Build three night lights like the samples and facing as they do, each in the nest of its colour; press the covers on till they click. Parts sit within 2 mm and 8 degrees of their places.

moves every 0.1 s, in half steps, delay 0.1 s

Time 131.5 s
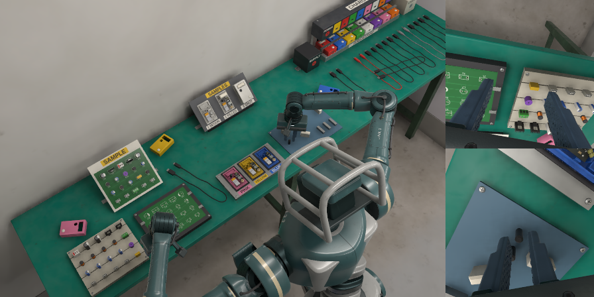C554 R557859521499600500401499514020e630791505 L439836398476596510421486440060e451805321

R500518500
hold
R500500500502500499500
hold
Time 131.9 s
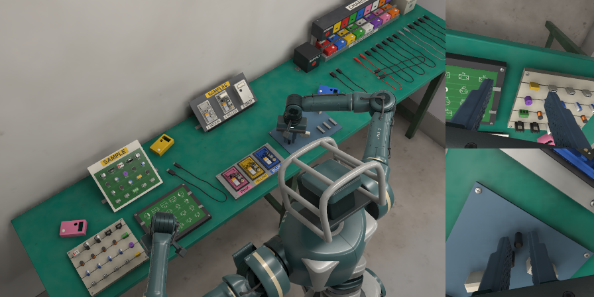C554 R557861521499600500401499514020e630792505 L439836398476596510421486440060e451805321

hold
R500500500500500500489
hold
hold
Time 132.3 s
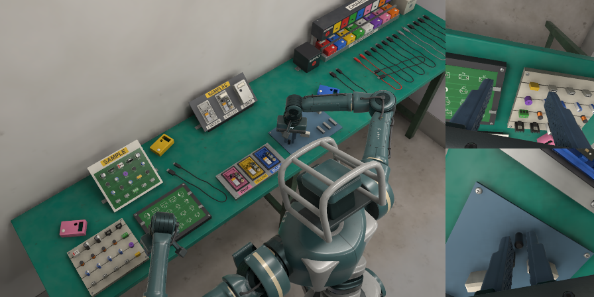C554 R557861521499600501401499514009e630792505 L439836398476596510421486440060e451805321

hold
R500500500500500500497
hold
hold
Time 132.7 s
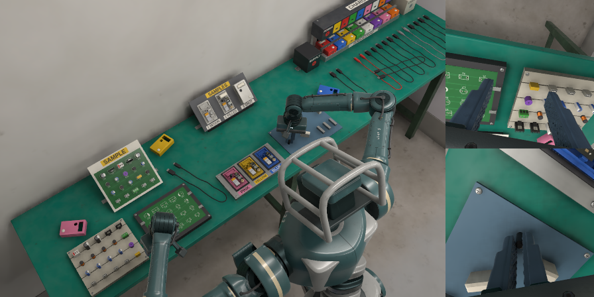C554 R557861521499600501401499514008e630792505 L439836398476596510421486440060e451805321

hold
R500490500
R500476500
R498458501
R495448498500498500500e498474494
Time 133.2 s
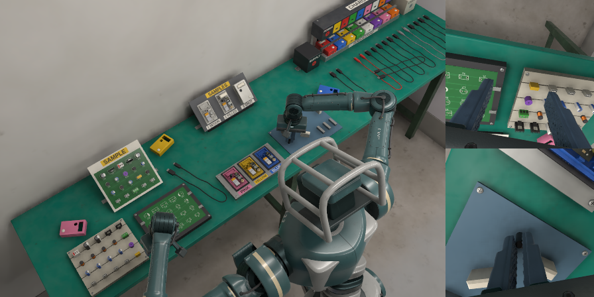C554 R557856521499600501401499514008e630791504 L439836398476596510421486440060e451805321

R479452487500494500500
R459464472500486500500
R435478454499466498500
R416484441500450500500
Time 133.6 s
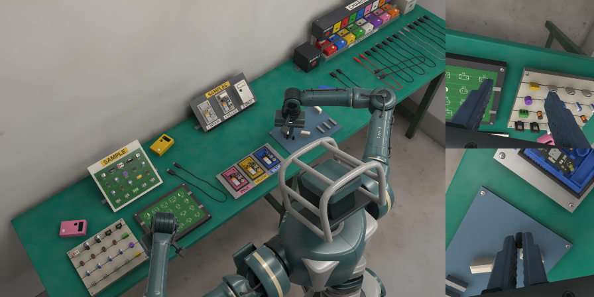C554 R552849517499600501400499507008e624786505 L439836398476596510421486440060e451805321

R407492436498446501500e414482507
R406496434498450501500
R405500432500450500500
R406504434500448500500
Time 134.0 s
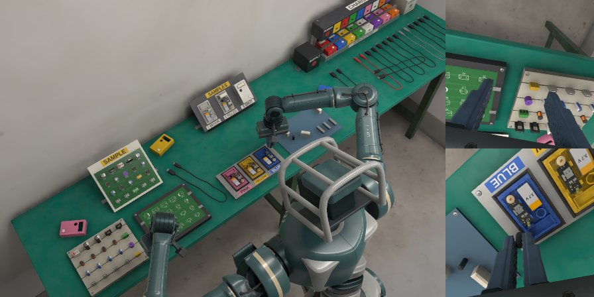C554 R530847502500600500406500465008e605783506 L439836398476596510421486440060e451805321

R416508441500454500500
R431512451499466503500e427502488
R455516467499478503500
R475516482501488502500
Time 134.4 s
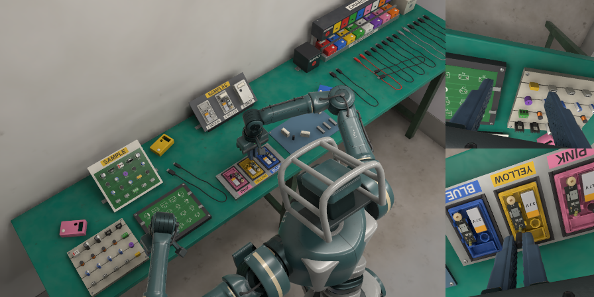C554 R516849491499600500419499442008e589784504 L439836398476596510421486440060e451805321

R491512493500494500500
R497504499
hold
hold
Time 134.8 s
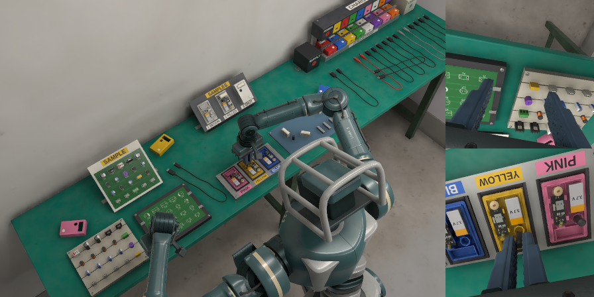C554 R514851490499600500420499440008e588785503 L439836398476596510421486440060e451805321

R501502502
R501508502
R501514502498502501500
R501516502
R501518502
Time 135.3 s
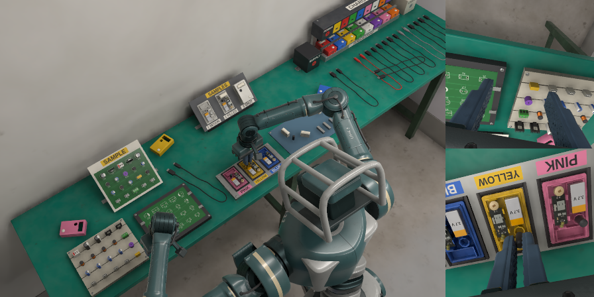C554 R514853491499600499420499440009e588786504 L439836398476596510421486440060e451805321

R500520500
R500518500
R500514500
hold
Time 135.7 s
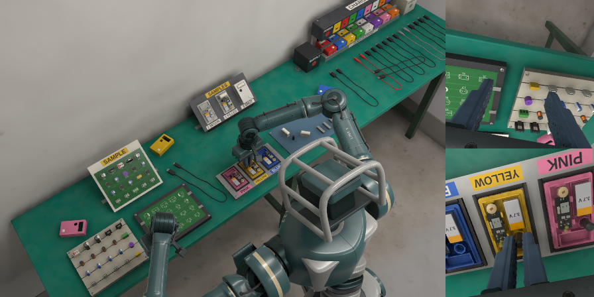C554 R514857491499600499420499440009e588788504 L439836398476596510421486440060e451805321

hold
R500500500
hold
R500500500500500500507
hold
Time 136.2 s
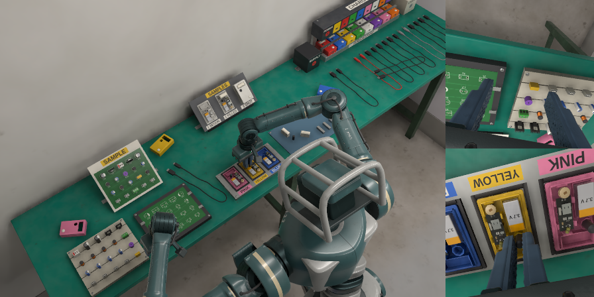C554 R514857491499600499420499440015e588788504 L439836398476596510421486440060e451805321

hold
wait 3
R500488500
R501476502
R510468509
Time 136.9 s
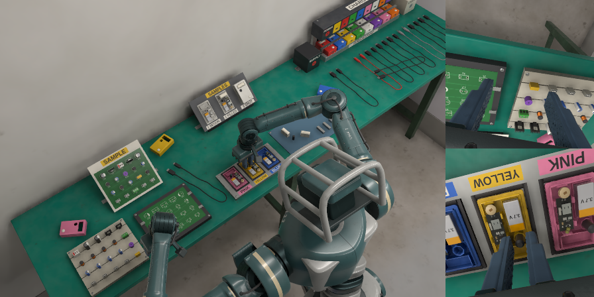C554 R514855491499600499420499440016e588787504 L439836398476596510421486440060e451805321

R523466518500500500504
R547472534e553486507
R570480551e576490511
R589490564e592500511
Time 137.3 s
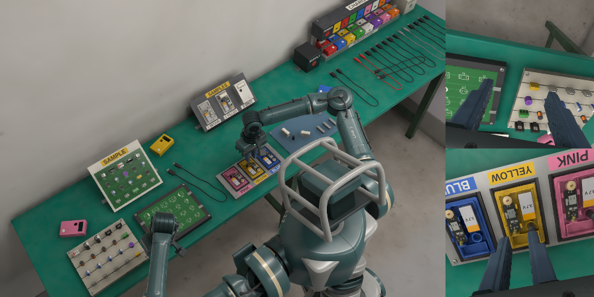C554 R521849496499600499420498440020e598784506 L439836398476596510421486440060e451805321

R595496570e601508507
R595500570e597514502
R595502570e590516496
R595508570e584520492
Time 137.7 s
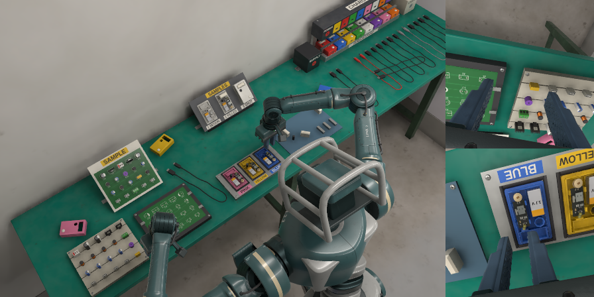C554 R541848510498600499420498440020e619787506 L439836398476596510421486440060e451805321

R592514567e582524489
R579524557e565524489
R564534547e546522491
R539534529
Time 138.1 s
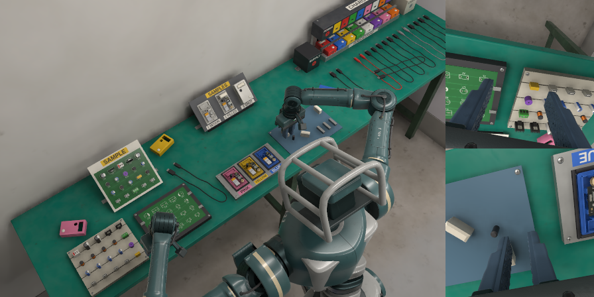C554 R559852524498600499420498440020e633792504 L439836398476596510421486440060e451805321

R518528512502500499500
R505516502
hold
hold
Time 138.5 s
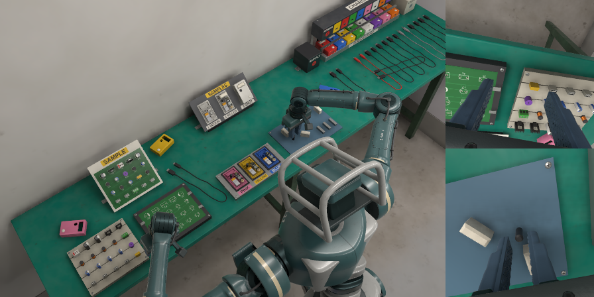C554 R562857526499600500420499440020e634793504 L439836398476596510421486440060e451805321

R498504501
R499508503
R499516503
R500522500
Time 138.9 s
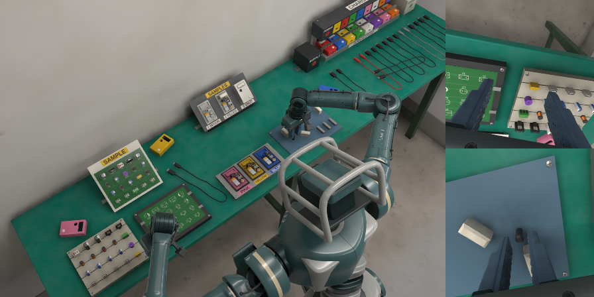C554 R562859527499600500420499440020e634794504 L439836398476596510421486440060e451805321

R499518498
hold
hold
hold
R500500500500500500489
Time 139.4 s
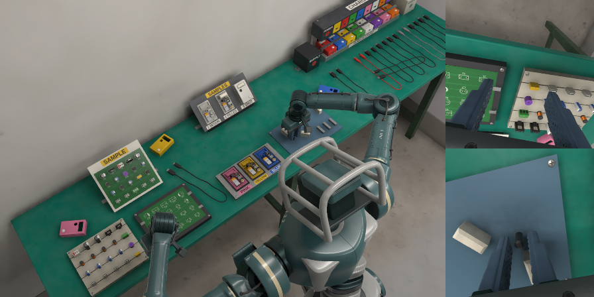C554 R562861527499600500420499440020e634795504 L439836398476596510421486440060e451805321

hold
hold
hold
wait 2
R501488502
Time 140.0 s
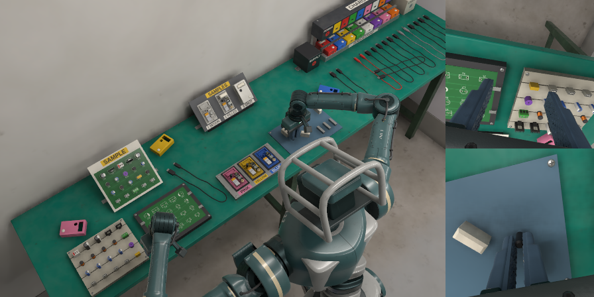C554 R562861527499600500420499440009e634795504 L439836398476596510421486440060e451805321

R501476502
R500460500
R497452497
R481456486
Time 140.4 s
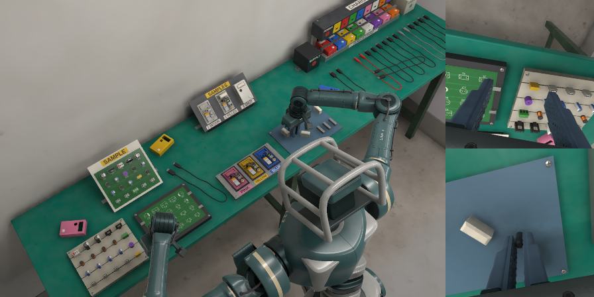C554 R562854526499600500420499440009e634793504 L439836398476596510421486440060e451805321

R459468472e469474505
R436480453
R420486441
R410494432
